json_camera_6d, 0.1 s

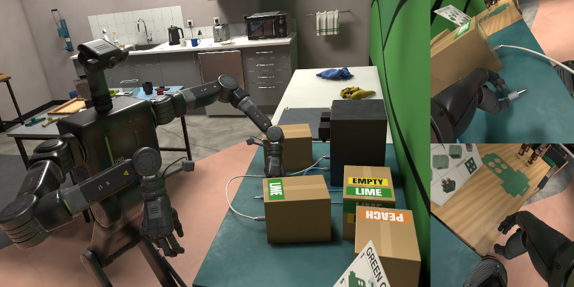R -92 248 942, 33 71 63, -4 68 -74, 32, tips 15 23 124, 24 71 125, 7 70 125, -10 40 66, -21 39 59. L 212 187 1490, -6 92 39, 5 -39 92, 24, tips 15 -28 124, 23 -67 125, 6 -68 125, -10 -40 65, -21 -39 59. Base. Camera 857, -13 -90 -42
{"right": {"position": [-0.092, 0.248, 0.942], "rotation": [0.943, -0.215, -0.254, -0.044, 0.675, -0.736], "gripper": 0.032, "thumb": [0.015, 0.023, 0.124], "index": [0.024, 0.071, 0.125], "middle": [0.007, 0.070, 0.125], "ring": [-0.010, 0.040, 0.066], "little": [-0.021, 0.039, 0.059]}, "left": {"position": [0.212, 0.187, 1.490], "rotation": [-0.997, -0.074, 0.022, 0.049, -0.390, 0.919], "gripper": 0.024, "thumb": [0.015, -0.028, 0.124], "index": [0.023, -0.067, 0.125], "middle": [0.006, -0.068, 0.125], "ring": [-0.010, -0.040, 0.065], "little": [-0.021, -0.039, 0.059]}, "base": [0.000, 0.000, 0.000]}

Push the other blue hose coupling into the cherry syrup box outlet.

{"right": {"position": [-0.093, 0.248, 0.942], "rotation": [0.943, -0.215, -0.254, -0.044, 0.675, -0.736], "gripper": 0.032, "thumb": [0.015, 0.023, 0.124], "index": [0.023, 0.071, 0.126], "middle": [0.007, 0.070, 0.125], "ring": [-0.010, 0.041, 0.066], "little": [-0.021, 0.039, 0.060]}, "left": {"position": [0.204, 0.204, 1.499], "rotation": [-0.996, -0.083, 0.017, 0.048, -0.390, 0.920], "gripper": 0.028, "thumb": [0.015, -0.025, 0.124], "index": [0.024, -0.069, 0.125], "middle": [0.006, -0.069, 0.125], "ring": [-0.011, -0.040, 0.066], "little": [-0.021, -0.040, 0.059]}, "base": [0.000, 0.000, -0.001]}
